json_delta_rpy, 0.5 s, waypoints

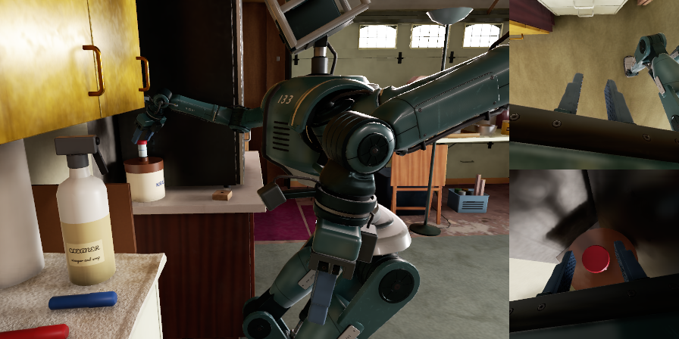R 571 -602 242, 51 -38 -77, -58 -81 1, 56. L 157 461 189, 16 -5 -99, -34 -94 0, 32. Base. Camera 278 844 462, -11 -96 -24, -99 11 -1

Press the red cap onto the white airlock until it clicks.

{"right": {"position": {"x": -39.8, "y": 20.8, "z": 36.5}, "rotation": {"roll": 0.0, "pitch": 0.1, "yaw": 0.0}}, "left": {"position": {"x": 0.3, "y": 0.0, "z": -0.1}}, "base": {"forward": -0.2, "left": -0.2, "turn_left": 0.0}}
